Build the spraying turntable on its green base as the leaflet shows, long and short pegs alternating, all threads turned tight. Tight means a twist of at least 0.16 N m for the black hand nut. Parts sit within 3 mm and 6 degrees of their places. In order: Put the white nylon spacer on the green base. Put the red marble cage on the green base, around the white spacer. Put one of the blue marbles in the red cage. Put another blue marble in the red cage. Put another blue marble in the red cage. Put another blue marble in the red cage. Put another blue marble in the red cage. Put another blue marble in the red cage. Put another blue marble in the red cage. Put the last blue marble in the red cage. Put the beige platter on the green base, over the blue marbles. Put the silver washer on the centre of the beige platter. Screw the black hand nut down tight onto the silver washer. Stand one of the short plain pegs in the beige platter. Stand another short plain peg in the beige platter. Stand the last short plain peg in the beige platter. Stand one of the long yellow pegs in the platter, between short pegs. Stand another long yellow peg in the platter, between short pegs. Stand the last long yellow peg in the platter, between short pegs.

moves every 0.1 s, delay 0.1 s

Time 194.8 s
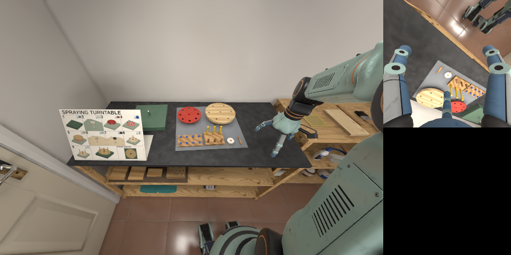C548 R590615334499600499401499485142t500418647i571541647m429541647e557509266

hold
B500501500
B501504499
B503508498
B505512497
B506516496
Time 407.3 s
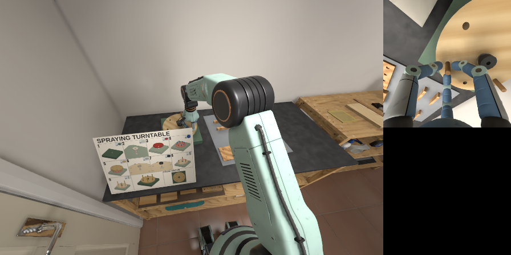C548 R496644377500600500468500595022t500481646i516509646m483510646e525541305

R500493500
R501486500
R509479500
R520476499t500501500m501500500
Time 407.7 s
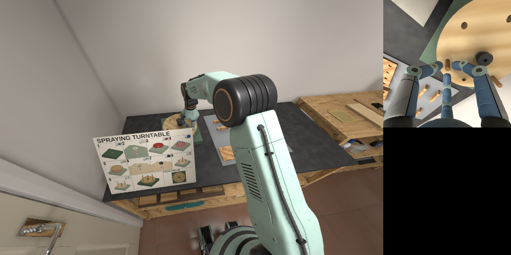C548 R496640377500600500468500595022t500482647i516510646m483510647e526539304

R536483499i499499501
R549494500
R554500500
R554501500
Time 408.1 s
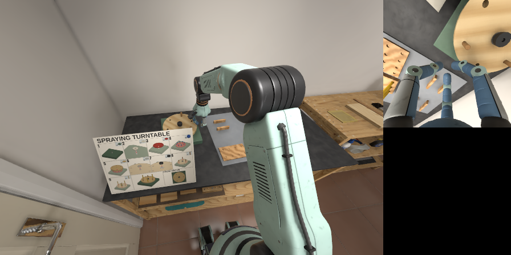C548 R513634377500600500468500595021t500482647i516509647m484510647e533533301

R555500499
R554500498
R554500496
R554500494
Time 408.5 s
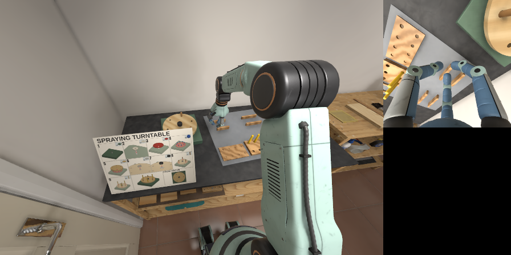C548 R537635376499600500468500595020t500482647i515509647m484509646e543530300

R554500492
R553500490
R552500487
R552500485
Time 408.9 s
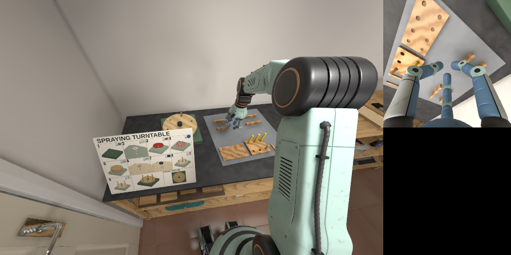C548 R561634373499600500468499595020t500482647i515509647m484509646e553528297

R551501483
R551500481
R549500479499500499500
R550500478
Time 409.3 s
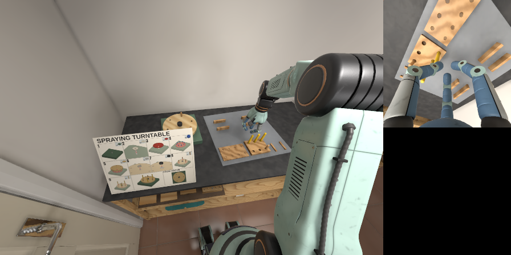C548 R583635365499600501468499595020t500482647i515509647m484509646e561526294

R549500478
R548502479
R541510482
R532518486
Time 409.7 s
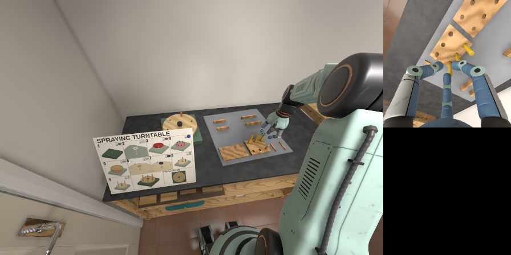C548 R604635356499600500468500595020t500482647i515509647m484509646e570525291

R518518492
R506515497
R500508500
hold
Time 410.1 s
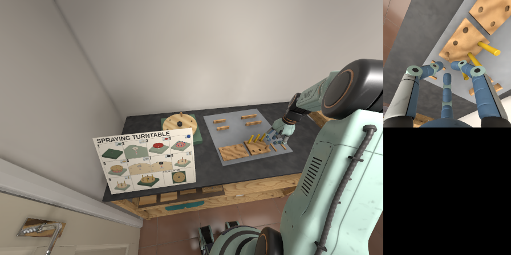C548 R611642353499600500468500595020t500482647i515509647m484509646e575528292

R500501500
hold
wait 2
R500504500
R500509500
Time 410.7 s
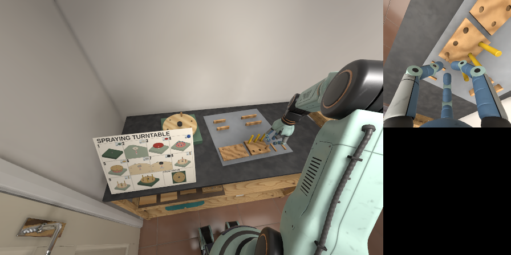C548 R611643353500600500468500595020t500482647i515509647m484509646e575528293

R500517500
R500522500
R500521500
R499517500
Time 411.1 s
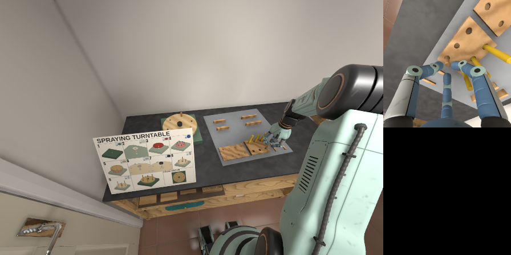C548 R611651353500600500468500595020t500482647i515509647m484509646e576531295

R499513500
R500509500
R500504500
hold
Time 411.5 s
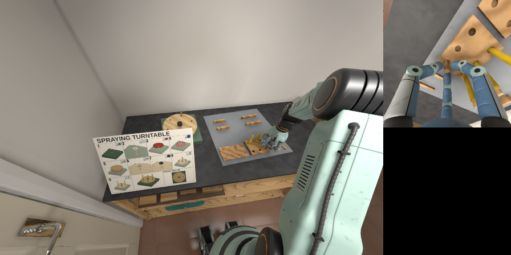C548 R611656353500600500468500595020t500482647i515509647m484509646e577534298

hold
R500500500t500505500i495497500m504497500
hold
Rt500506500i494497499m504497500
Rt500506500i494497499m504497500
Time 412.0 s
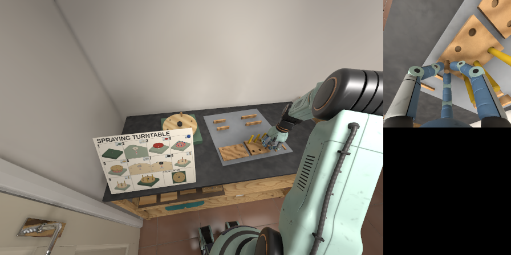C548 R611656353500600500468500595013t500486647i513507647m487508647e577534298

Rt500503500i497498500m505498500
Rt500505497i492495496m508496496
R500501500t500511493i485491490m515492490
Rt500516490i479488484m520488485
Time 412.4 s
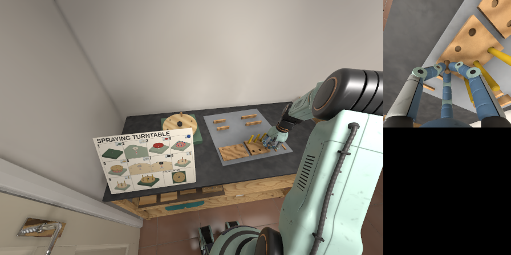C548 R611656353500600500468500595009t500489647i510506648m489507648e577534298

Rm519489486
Ri480489486
Rm519490487
hold
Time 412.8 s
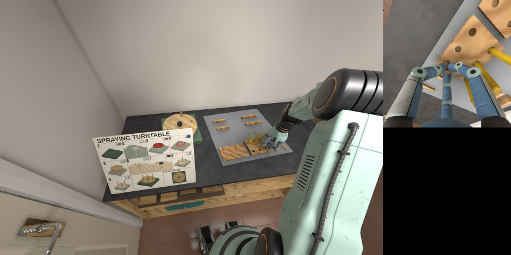C548 R611656353500600500468500595006t500490646i509505646m489506646e577534298

hold
R500493500
R500485500
R499472500
R497461500
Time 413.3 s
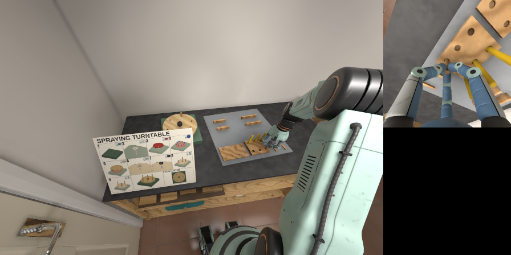C548 R611653353500600500468500595006t500490646i509505646m489506646e577532296

R491453503
R482453507
R469462511
R459472514
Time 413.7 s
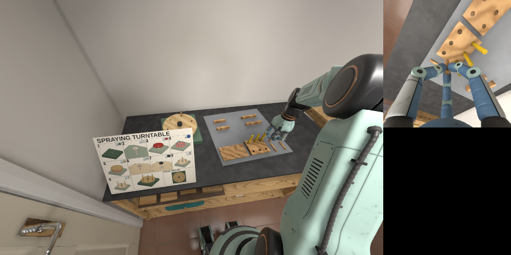C548 R606634354500600500468500595006t500490646i509505646m489506646e571524289

R453485517
R451494518
R449498518
R449500518
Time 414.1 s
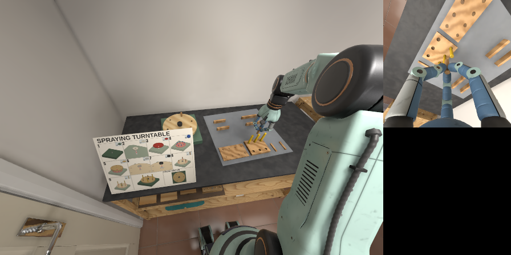C548 R587626361501600500468500595006t500490646i509505646m489506646e562521288

R449501517
R449500517
R448500516
R448500515
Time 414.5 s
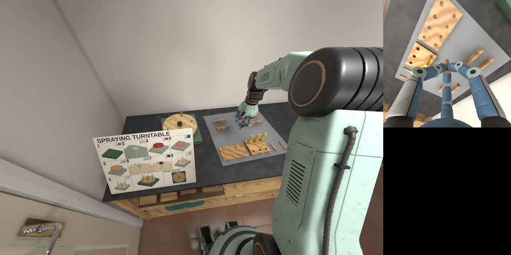C548 R564626369501600499468501595006t500490646i509505646m489506646e554523292

R447500513
R447500512
R446500511
R447500509
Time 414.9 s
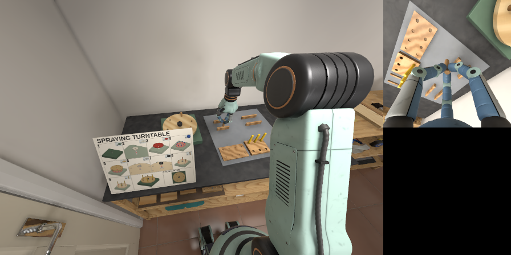C548 R540626374501600499468501595006t500490646i509505646m489506646e545526295

R447500508501500501500
R447500506
R446500505
R445500504
